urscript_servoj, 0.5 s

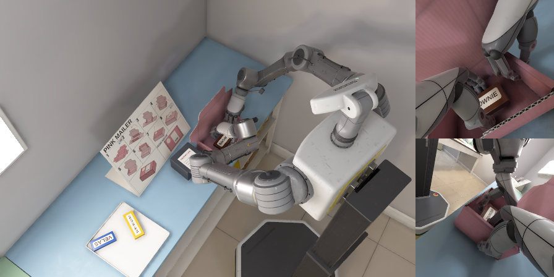R joints 64 31 -126 48 2 50 45, 600 -156 805, -2 7 -100, -31 95 7, 5, tips 16 37 134, 24 58 135, 7 57 135, -12 55 132. L joints 51 11 -98 79 15 -76 116, 566 -58 799, 0 0 -100, -98 -20 0, 66, tips 12 -10 134, 25 -93 135, 7 -91 135, -11 -92 132. Torso joints 891. Base. Camera -158 733 2527, 38 -36 -85, -68 -74 1
servoj([1.1230, 0.5464, -2.2069, 0.8454, 0.0335, 0.8755, 0.7922]) # right
rq_move(244) # right
set_thumb([0.016, 0.037, 0.134]) # right
set_index([0.024, 0.058, 0.135]) # right
set_middle([0.007, 0.057, 0.135]) # right
set_ring([-0.012, 0.055, 0.132]) # right
servoj([0.8966, 0.2001, -1.7158, 1.3726, 0.2549, -1.3202, 2.0300]) # left
rq_move(93) # left
set_thumb([0.012, -0.010, 0.134]) # left
set_index([0.025, -0.093, 0.135]) # left
set_middle([0.007, -0.091, 0.135]) # left
set_ring([-0.011, -0.092, 0.132]) # left
set_torso([0.891])
set_base([0.000, 0.000, 0.0000])

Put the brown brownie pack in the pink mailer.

servoj([1.1235, 0.5470, -2.2070, 0.8466, 0.0331, 0.8752, 0.7925]) # right
rq_move(255) # right
set_thumb([0.009, 0.057, 0.127]) # right
set_index([0.023, 0.047, 0.131]) # right
set_middle([0.006, 0.053, 0.134]) # right
set_ring([-0.011, 0.052, 0.131]) # right
servoj([0.9179, 0.2287, -1.6888, 1.4576, 0.2750, -1.3779, 2.0174]) # left
rq_move(92) # left
set_index([0.025, -0.092, 0.135]) # left
set_middle([0.007, -0.094, 0.136]) # left
